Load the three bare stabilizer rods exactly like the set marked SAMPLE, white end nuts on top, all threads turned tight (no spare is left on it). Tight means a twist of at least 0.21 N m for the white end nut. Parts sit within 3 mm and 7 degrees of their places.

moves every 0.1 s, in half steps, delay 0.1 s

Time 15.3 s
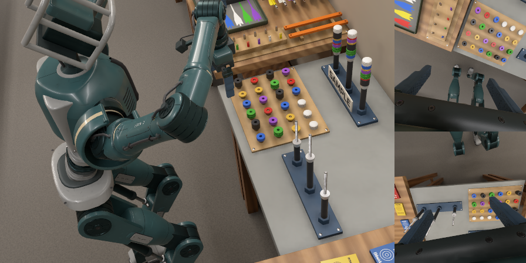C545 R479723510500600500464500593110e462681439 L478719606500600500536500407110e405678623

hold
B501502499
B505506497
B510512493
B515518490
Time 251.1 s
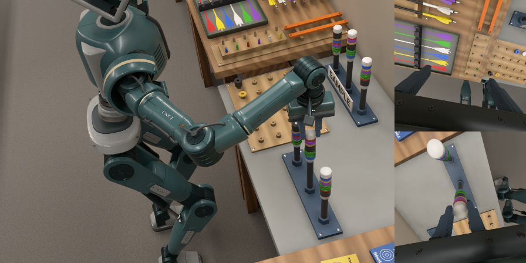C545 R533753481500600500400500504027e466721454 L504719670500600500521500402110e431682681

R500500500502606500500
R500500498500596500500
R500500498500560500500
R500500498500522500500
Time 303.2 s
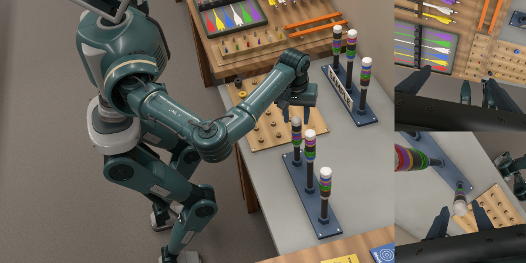C545 R527765508500600500404500527044e472723459 L504719670500600500521500402110e431681681

R499466516503500493500
R496476542502500489500
R492484567502500487500
R490478589503500483500
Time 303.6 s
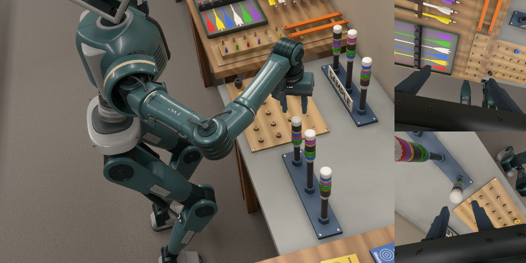C545 R527759514506600502404506528044e472721459 L504719670500600500521500402110e431681680

R490466596505500481500
R490468577505500485500
R492476556504500489500e516482521
R495480548502500491500e506444519
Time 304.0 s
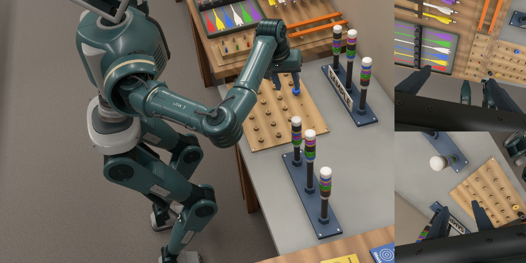C545 R525753532518598504406516529044e478719466 L504719670500600500521500402110e431681680

R491486551501494494500e494402523
R490490543e478380524
R495492517502500498500e462378526
R503492495502506498500e462412515
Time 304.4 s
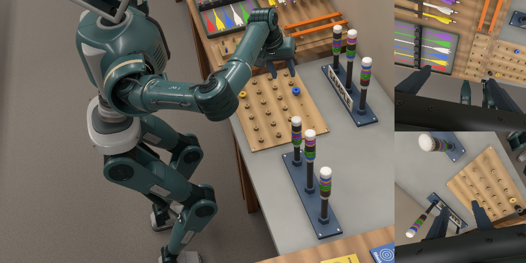C545 R523751541523597505406521526044e478701471 L504719670500600500521500402110e431681681

R504496491502504498500e480464504
Re496494499
hold
hold
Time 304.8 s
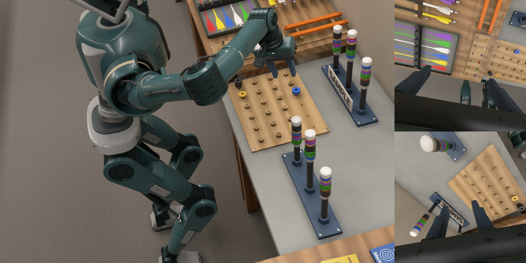C545 R524750540524597506407522529044e473689473 L504719670500600500521500402110e431681680

hold
hold
hold
hold
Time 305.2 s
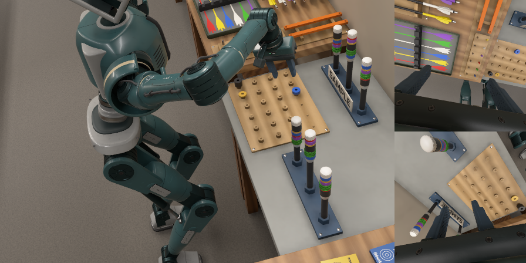C545 R524750540524597506407522529044e473689473 L504719670500600500521500402110e431681681

hold
hold
hold
hold
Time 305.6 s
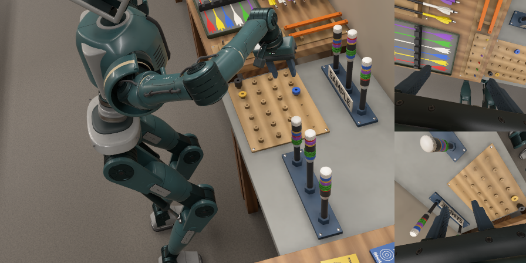C545 R524750540524597506407522529044e473689473 L504719670500600500521500402110e431681681

done
